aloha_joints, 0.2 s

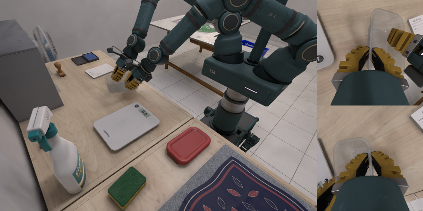R joints 44 42 23 107 43 -19 118, 612 -399 59, 63 -10 -77, -36 -92 -17, 1. L joints -52 76 -20 77 144 2 56, 594 -306 62, 53 -44 -73, -48 -86 17, 2. Torso joints 150. Camera 929 263 502, -52 -55 -66, -75 66 4
[-0.900, 1.332, -0.347, 1.348, 2.522, 0.027, 0.980, 0.02, 0.771, 0.736, 0.405, 1.860, 0.747, -0.334, 2.051, 0.01, 0.150]

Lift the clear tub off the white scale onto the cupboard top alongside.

[-0.926, 1.371, -0.398, 1.340, 2.353, 0.067, 1.196, 0.00, 0.790, 0.769, 0.419, 1.854, 0.715, -0.351, 2.060, 0.00, 0.150]
